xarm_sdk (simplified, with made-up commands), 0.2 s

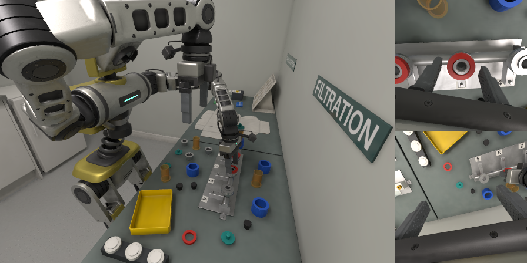R 391 -103 421, 0 0 -100, 3 100 0, 110. L 483 100 111, 17 -4 -99, -24 -97 0, 60. Base. Camera 534 -532 594, -27 84 -46, 95 31 1
right.set_servo_cartesian([390.6, -102.9, 421.0, 180.0, 0.1, 178.1])
right.set_gripper_position(850)
left.set_servo_cartesian([483.4, 100.3, 111.1, 179.8, -9.9, -14.1])
left.set_gripper_position(467)
base.move(0.0, 0.0, 0.0)

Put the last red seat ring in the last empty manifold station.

right.set_servo_cartesian([390.7, -109.0, 395.0, 179.9, -0.9, 166.6])
left.set_servo_cartesian([485.3, 116.2, 147.1, 179.8, -10.4, -12.1])
